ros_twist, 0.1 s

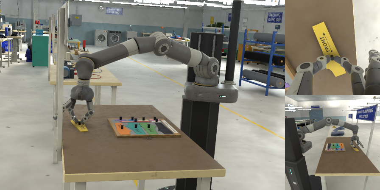R 460 -642 33, 0 -7 -100, 2 -100 7, 9, tips 0 -18 176, 30 113 166, 0 14 178, -30 117 164. Base. Camera 2287 -248 524, -98 -5 -19, -6 100 6

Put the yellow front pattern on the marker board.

twist: {linear: {x: -0.010, y: 0.002, z: 0.114}, angular: {x: 0.00, y: 0.00, z: 0.00}}
gripper: {position: 0.000}
thumb: {thumb_x: 0.000, thumb_y: 0.000, thumb_z: 0.000}
index: {index_x: 0.000, index_y: -0.025, index_z: 0.008}
middle: {middle_x: 0.000, middle_y: 0.000, middle_z: 0.000}
ring: {ring_x: 0.000, ring_y: -0.019, ring_z: 0.016}
cmd_vel: {linear: {x: 0.000, y: 0.000}, angular: {z: 0.00}}
